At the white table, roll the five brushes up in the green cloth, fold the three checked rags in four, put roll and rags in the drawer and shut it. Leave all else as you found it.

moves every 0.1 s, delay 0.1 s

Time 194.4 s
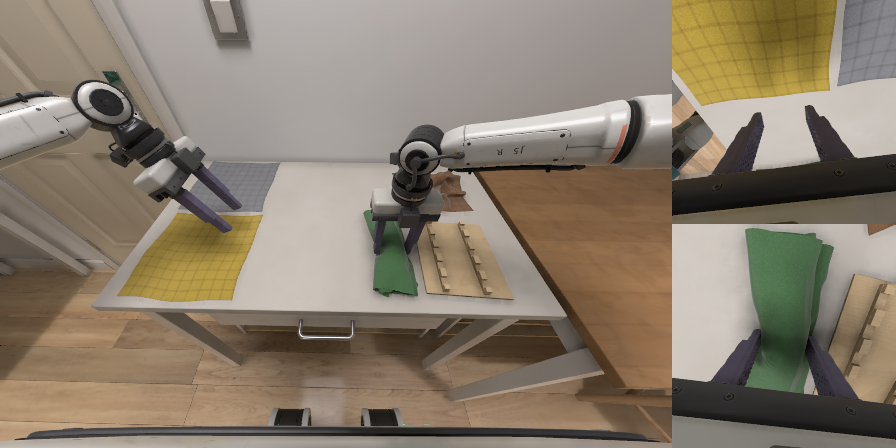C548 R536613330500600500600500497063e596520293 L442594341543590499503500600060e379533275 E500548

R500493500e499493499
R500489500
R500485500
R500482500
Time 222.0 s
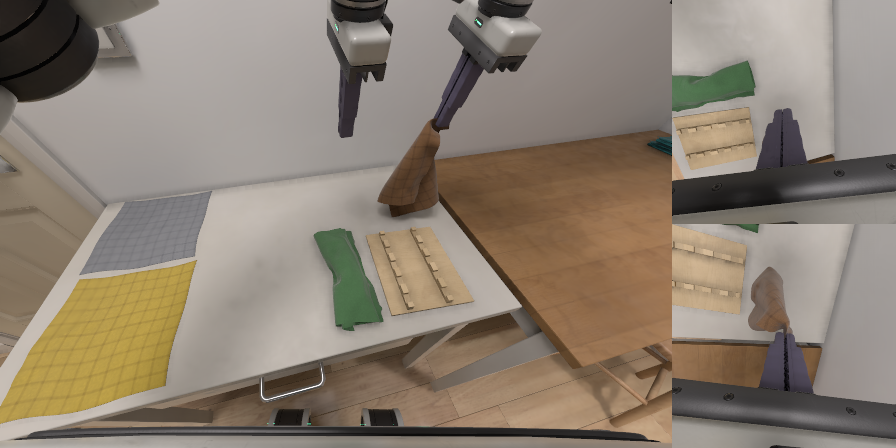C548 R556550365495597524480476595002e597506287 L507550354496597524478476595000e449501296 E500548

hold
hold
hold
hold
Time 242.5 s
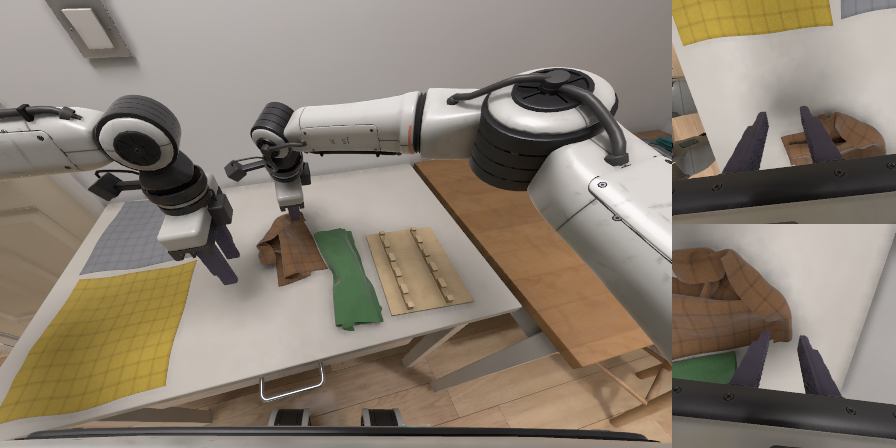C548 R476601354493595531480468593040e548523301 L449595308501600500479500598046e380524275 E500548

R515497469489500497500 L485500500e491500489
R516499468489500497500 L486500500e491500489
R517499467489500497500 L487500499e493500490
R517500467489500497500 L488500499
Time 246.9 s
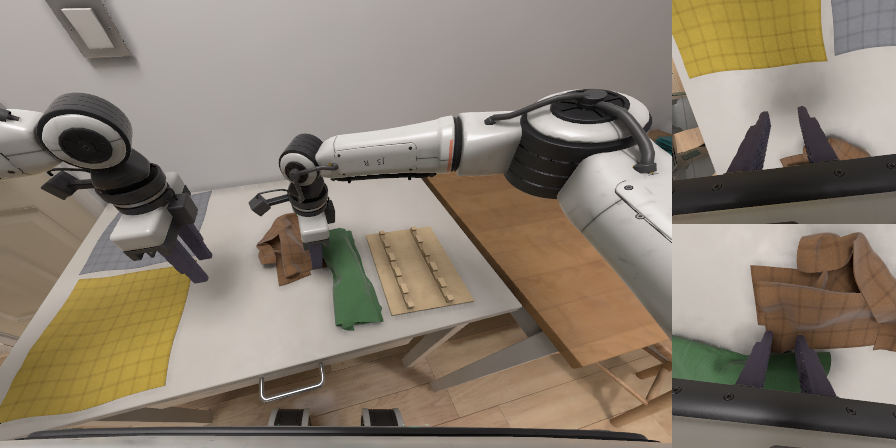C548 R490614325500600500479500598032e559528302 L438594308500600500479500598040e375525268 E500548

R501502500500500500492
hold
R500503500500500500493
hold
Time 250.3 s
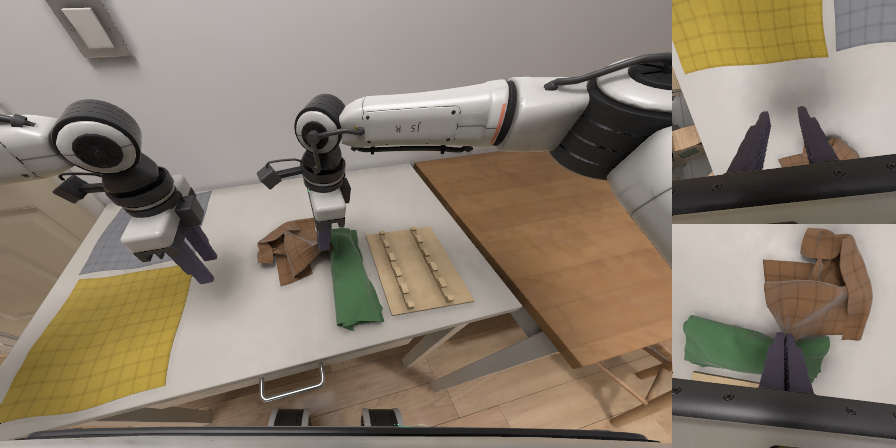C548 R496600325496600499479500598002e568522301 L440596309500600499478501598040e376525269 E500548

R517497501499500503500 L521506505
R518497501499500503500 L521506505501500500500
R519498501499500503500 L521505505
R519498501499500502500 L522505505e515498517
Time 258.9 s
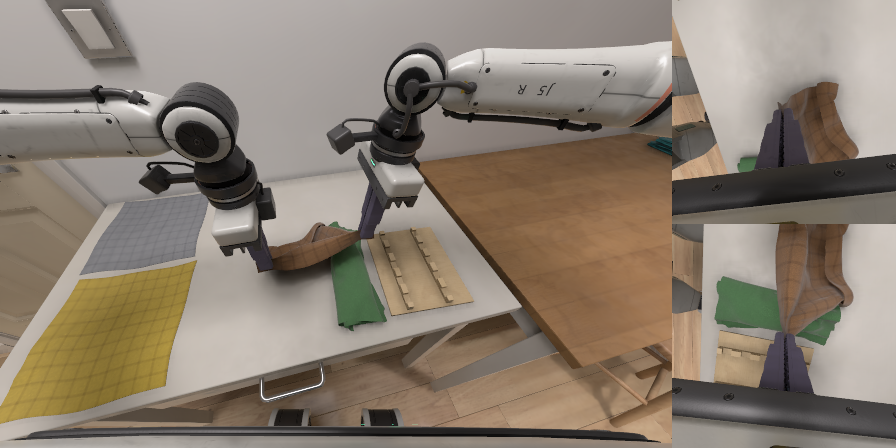C548 R515584321490599500479498598002e591514293 L467590307500600502479498598003e393518286 E500548

R487483488503500499500 L485479489
R487483488502500499500 L485479490502500501500
R487483487502500499500 L485479490502500501500
R488483487503500498500 L485480489502500501500
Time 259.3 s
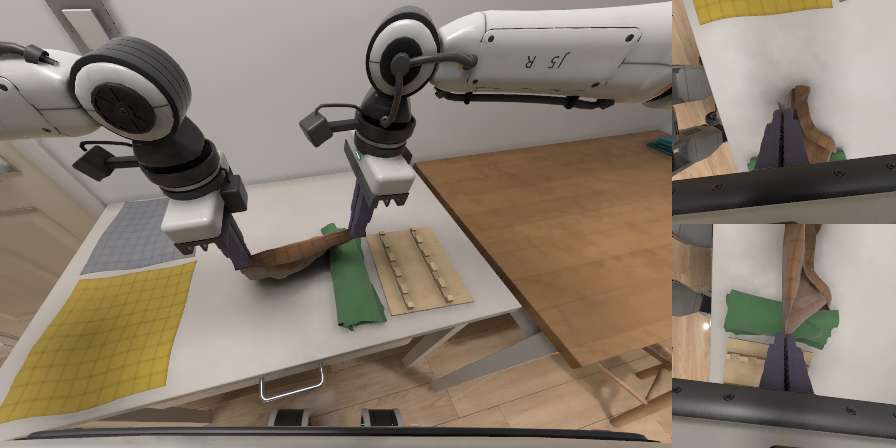C548 R510578316491600503479495598002e589510293 L461581304499600505479495598003e389515281 E500548

R487483488503500498500 L485480489502500501500
R487484488502500499500 L485480489502500501500
R488485487502500499500 L486481489
R488486486502500499500 L486483488501500501500
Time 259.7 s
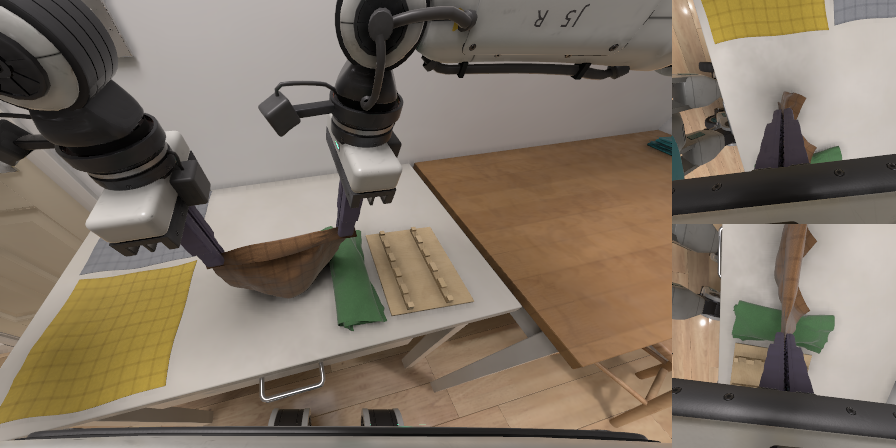C548 R505570311493600507479492597002e583504292 L454572299498600509480491597003e383513274 E500548

R487487487502500499500 L486485487
R487488487 L487487487501500500500
R488489486501500500500 L488487487501499500500
R489489486502500499500 L488488487501499501500
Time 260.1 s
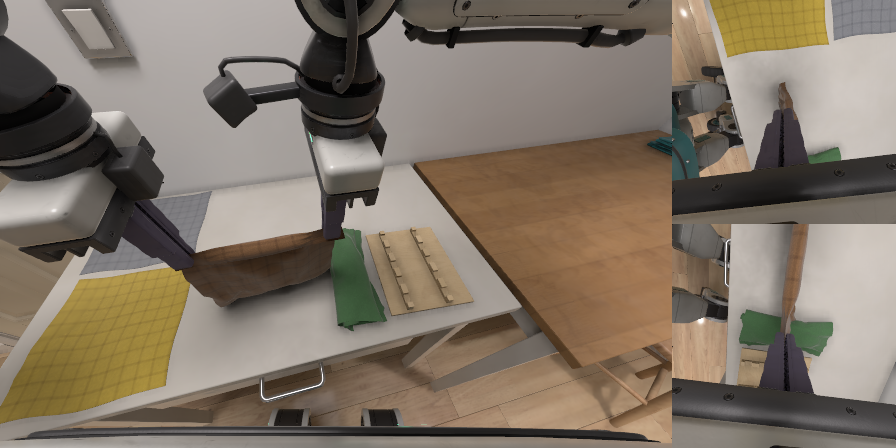C548 R499564305495599510479489597002e577499292 L448565293498599511480489597003e378512267 E500548

R489490486 L488488487501500501500
R488490487 L488489487
R488490487501500500500e487488494 L488489487
R490491488 L490491488500500500500
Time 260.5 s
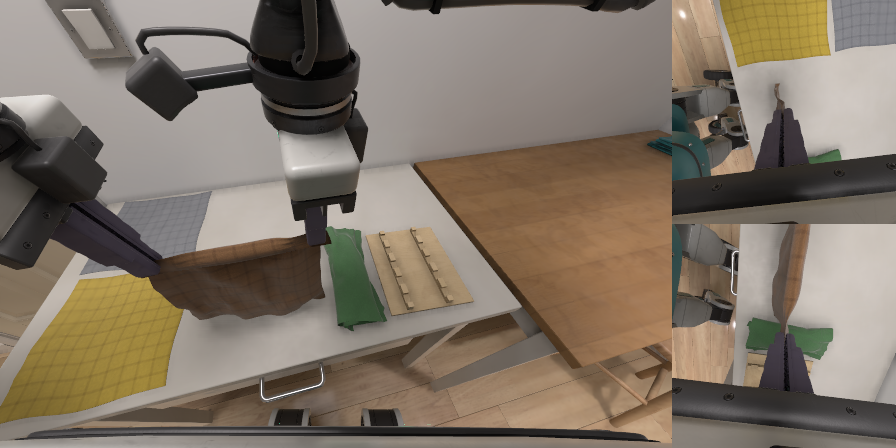C548 R494560299496599512479488597002e572495290 L443560288497599512479487597003e374512261 E500548

R492492490501500499500 L491492490501500501500e495499488
R494494493 L494494494e496498491
R496497495 L496496496
R498498498 L497498498
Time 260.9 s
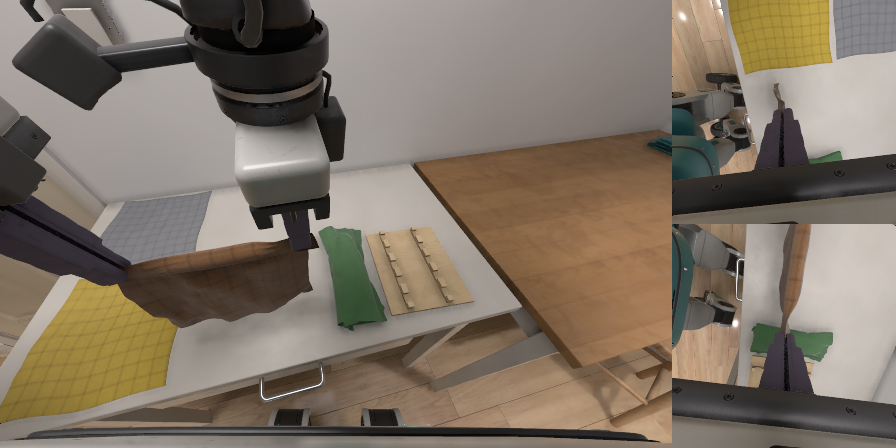C548 R490556294497599513479487597002e567491288 L439556283497599513479486597003e372512256 E500548

R499499499 L499499499
L500499499
hold
hold
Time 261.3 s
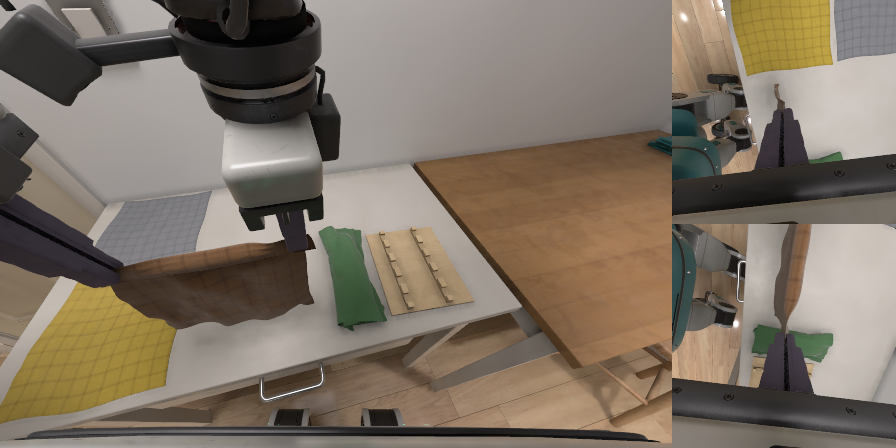C548 R489556294497599513479487597002e566490288 L438555282497599513479487597003e371512255 E500548

hold
hold
hold
hold
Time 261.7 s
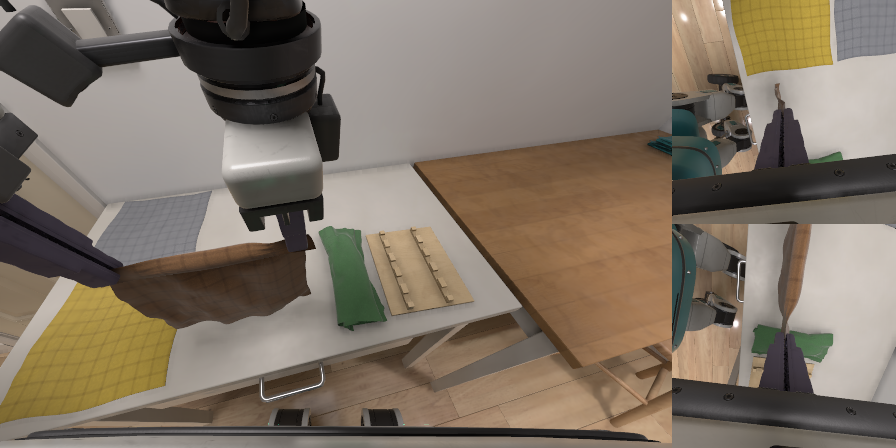C548 R489556294497599513479487597002e566490288 L438555282497599513479487597003e372512255 E500548

hold
hold
hold
hold
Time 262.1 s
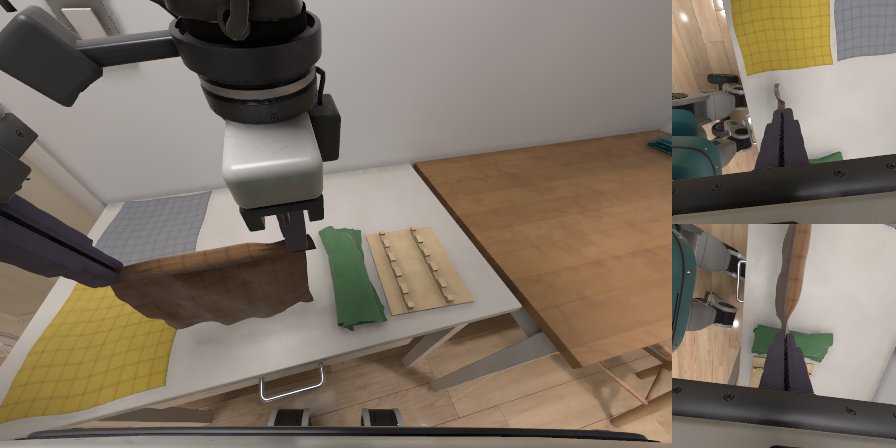C548 R489556294497599513479487597002e566490288 L438555282497599513479487597003e372512255 E500548

hold
hold
hold
hold
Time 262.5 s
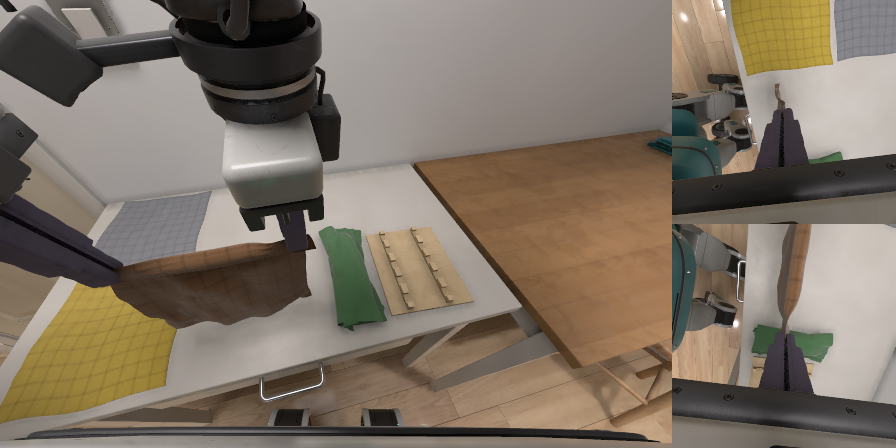C548 R489556294497599513479487597002e566490288 L438555282497599513479487597003e372512255 E500548

hold
hold
hold
hold
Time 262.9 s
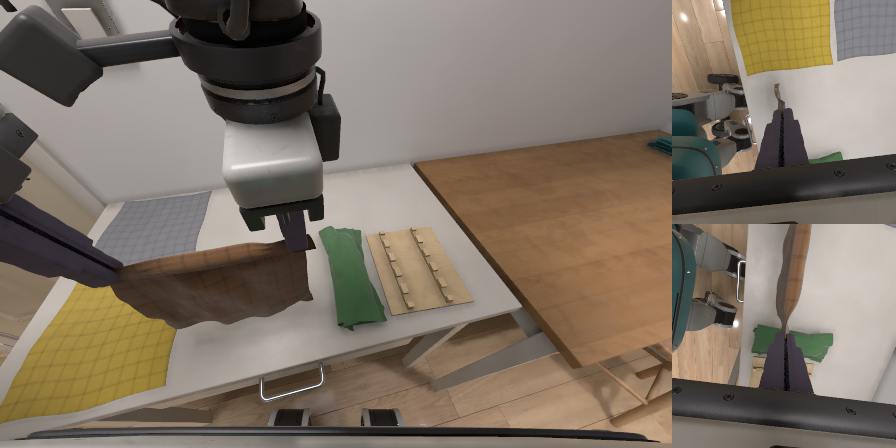C548 R489556294497599513479487597002e566490288 L438555282497599513479487597003e372512255 E500548

R500501500 L500501500
R500503499 L500504499
R500506498501501500500 L500506498
R500509497 L500509498
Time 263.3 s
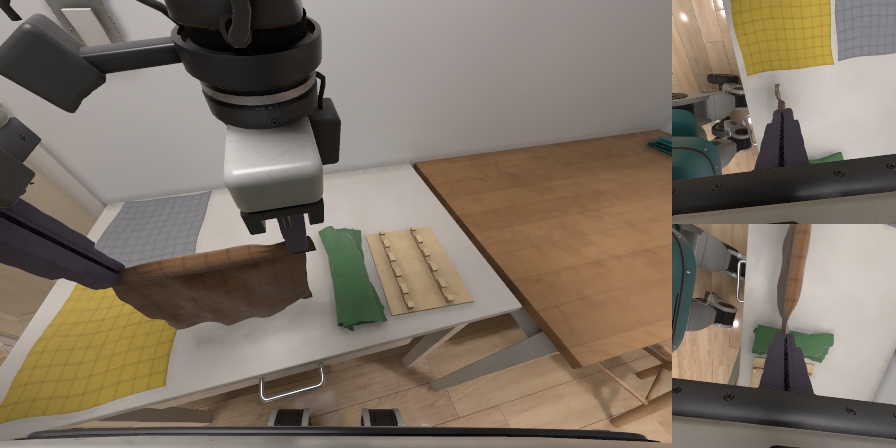C548 R489557293497599514479486597002e566491288 L438557282497599513479487597003e371513255 E500548

R500511497 L500511498501500499500
R500513500 L499513500
R499514503 L499514502
R498514507 L498514507
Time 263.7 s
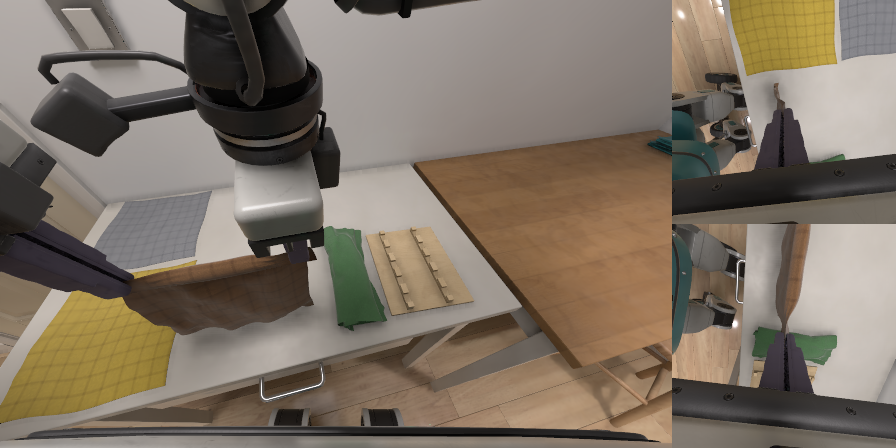C548 R489562293497599514480486597002e566492289 L438562282498599514479486597003e370515254 E500548

R497514511 L497514511
R497514515 L496514515
R497514517 L496514517
R496513518 L496513517
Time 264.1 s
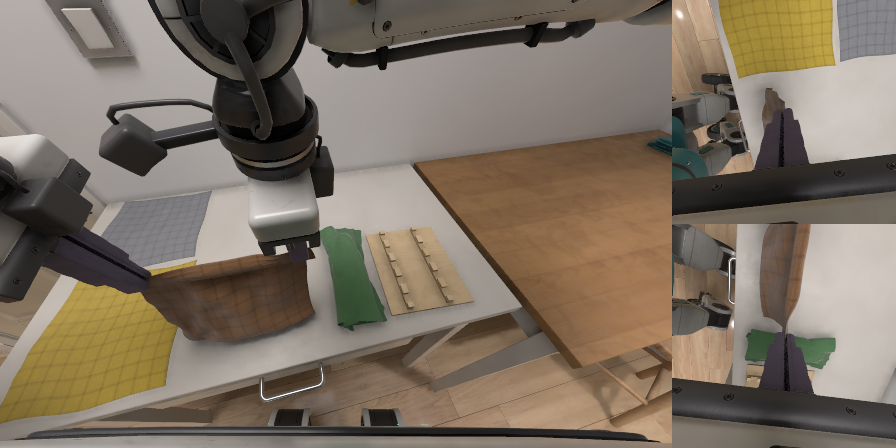C548 R488568298497599514480486597002e565495291 L437568287498599513479486597003e369519254 E500548

R496513517 L496513517
R496514517 L496514517
R496514517 L496513517
R496513517 L496513517
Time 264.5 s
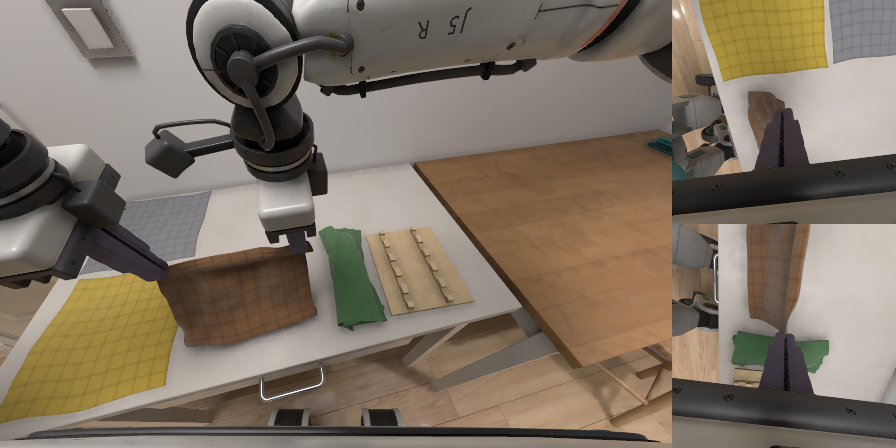C548 R486574306497599514479486597002e563500294 L435574295498599513479486597003e369522256 E500548

R496513517 L496513517e501502503
R496514518 L496513518e502501504
R496514517 L496513518e501503504
R496514517 L496514517e502504505
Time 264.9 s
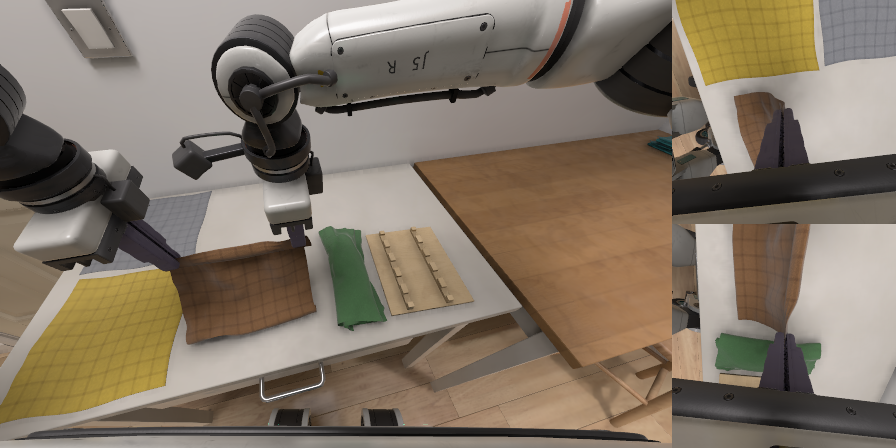C548 R485580313497599513479486597002e561504296 L433580302497599513479486597003e370523257 E500548

R496513517 L496514517e502503505
R497513517 L496513517
R497514517 L496513517
R496513518 L496514517
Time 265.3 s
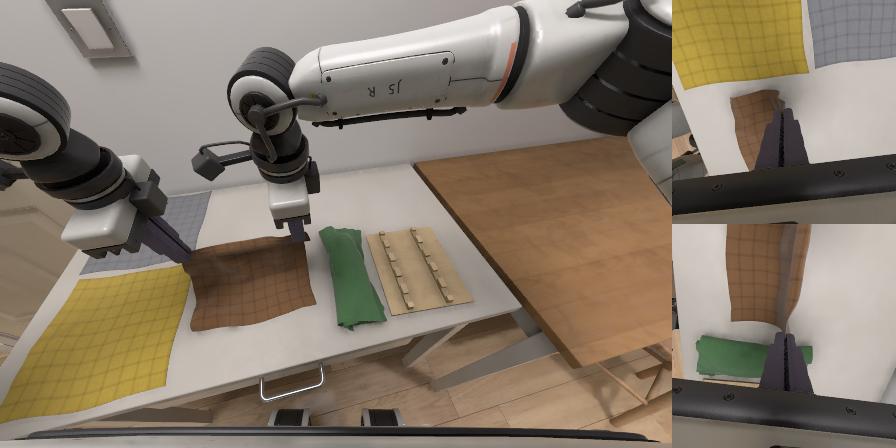C548 R483586321497599513480486597002e559509298 L432586310498599513479486597003e371525260 E500548

R496513517 L496513517
R496513516 L496512516
R496512515 L497512514
R497509512 L498509511
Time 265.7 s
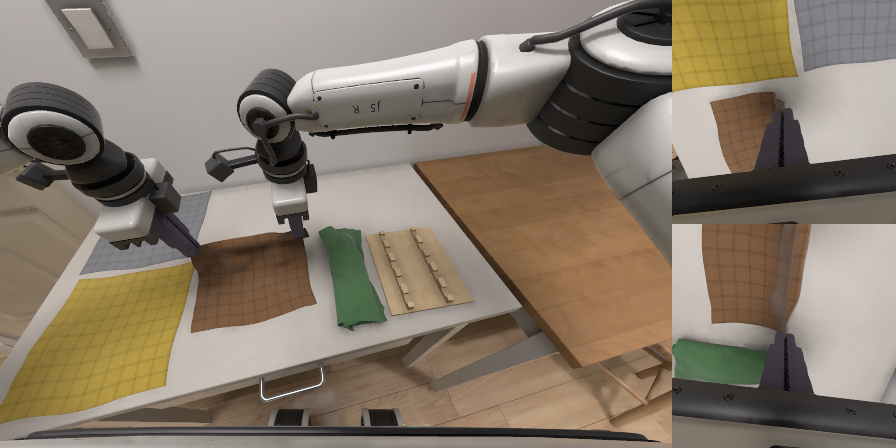C548 R481593329497599514480486597002e555515300 L430593318497599513479486597003e372527263 E500548

R499506507 L498506508
R499503504 L499503505
hold
hold
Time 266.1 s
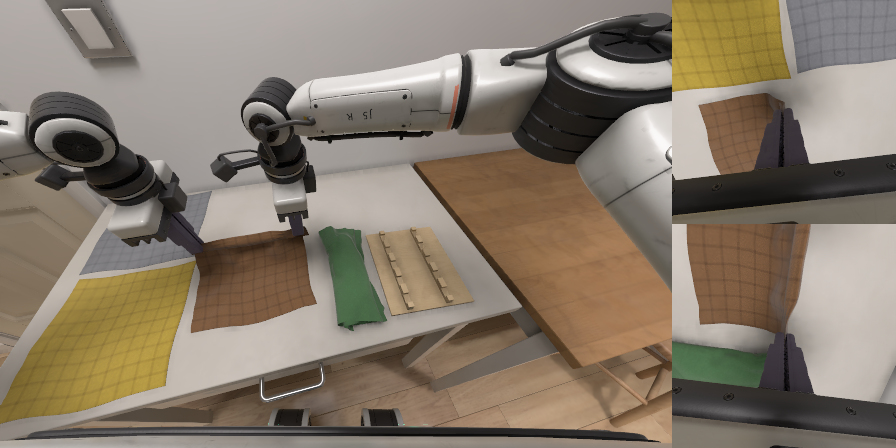C548 R481595331497599514479486597002e554516300 L430595320497599514479486597003e373527264 E500548

R500500500
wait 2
R500500499 L500500499
R501500497 L500500497
R501500493 L500501493499500500500
R502501489499500500500 L501501488498500500500
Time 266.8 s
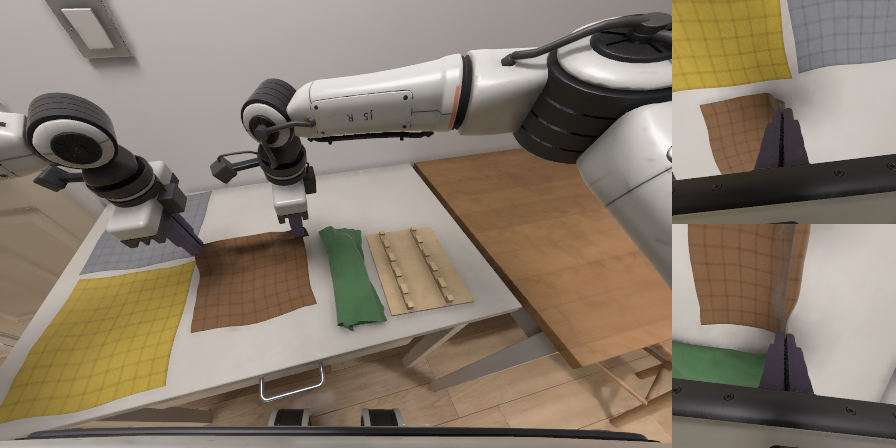C548 R481595330497599514480486597002e554516300 L430595319497599514479486597003e372527264 E500548

R502502484498500499500 L502502483498499500500
R502504481497500499500 L502504481498499500500
R503506480497499499500 L503507481497500499500
R504509481497500500500 L503509482497500499500
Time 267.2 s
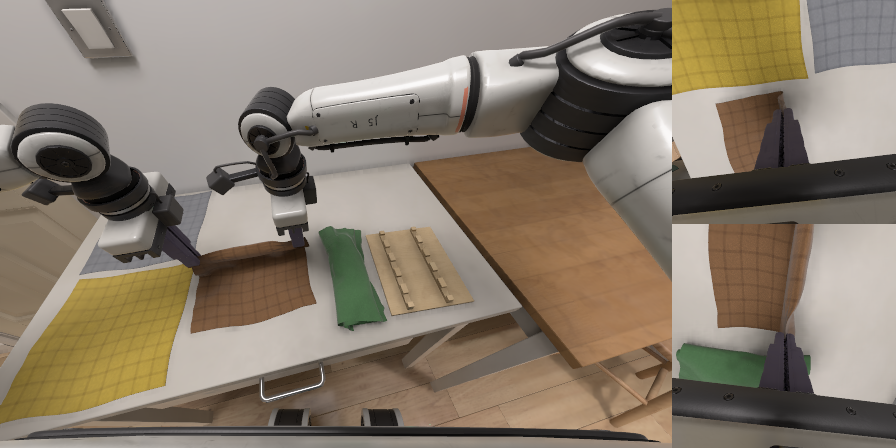C548 R482596322498599510479489597002e556516300 L431597311498599510479490597003e371528261 E500548

R504511483497500500500e503499500 L503511482497500500500
R504513484497500499500e501500500 L504512483497500500500
R503513484497500499500e501504501 L504513484497500499500
R503513485497500499500e502508502 L503513485497500499500
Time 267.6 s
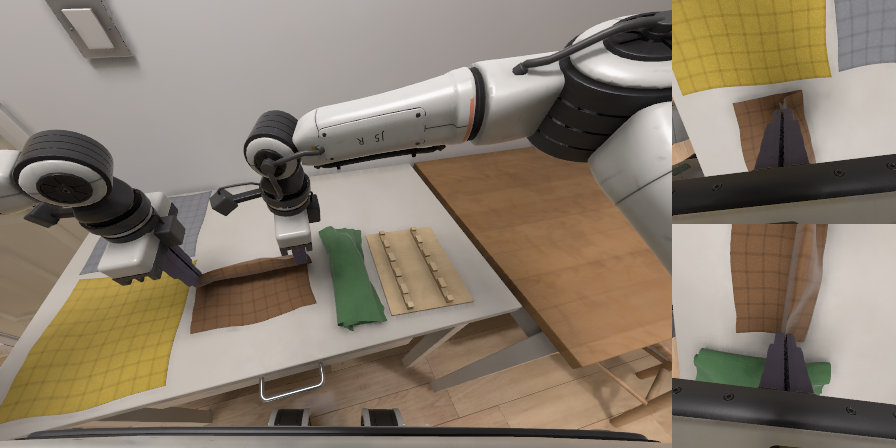C548 R483601316499600507479493598002e557516300 L432601304498600506478493597003e370530260 E500548

R503513487497500499500e501508502 L503513487497500499500
R503513488497500499500e500505501 L503513489497500499500
R502513490e500506501 L502513490
R502513491498500500500e500506501 L502512491498500500500
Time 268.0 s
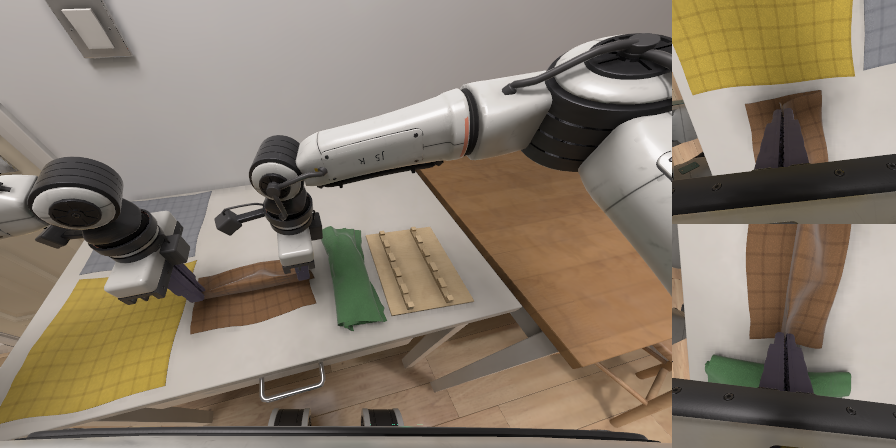C548 R484607310500600502479498598002e557519301 L433607299500600502478498598003e369531259 E500548

R502511494498500500500e500505501 L501511494498500500500
R501509498e499505501 L501510498
R500507501e499505501 L500508501
R500507502 L499507502
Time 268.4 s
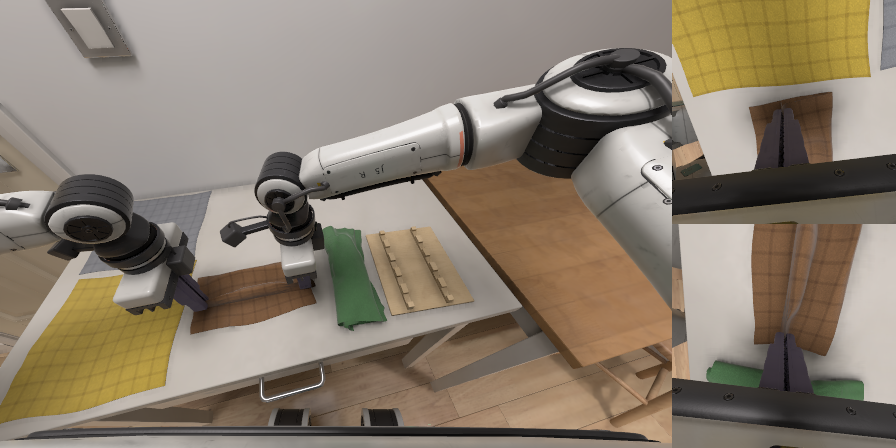C548 R485611308500600501479499598002e557521301 L434611297500600501479499598003e369533259 E500548

R499506503 L499507502
R499505502 L500504502
L500502502
R500501501
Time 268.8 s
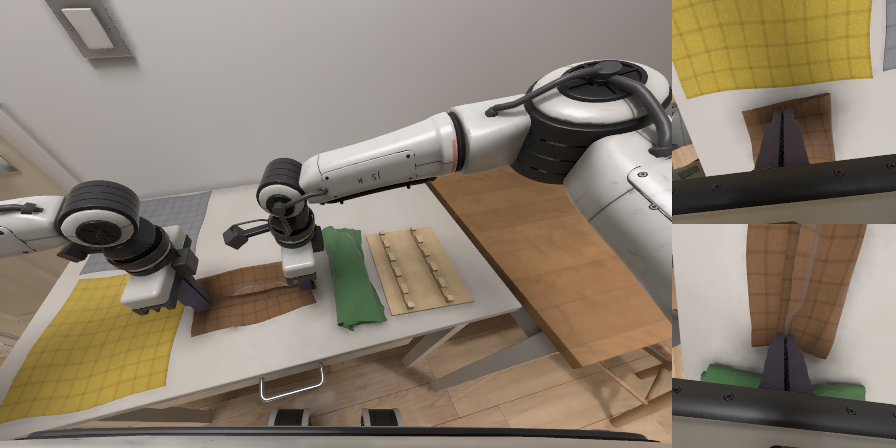C548 R485613309500600501479499598002e556523301 L433614298500600500479500598003e370534260 E500548

hold
hold
R501501497499500500540 L501501496500500500540
R502501493 L502501491
R503501490 L502501488
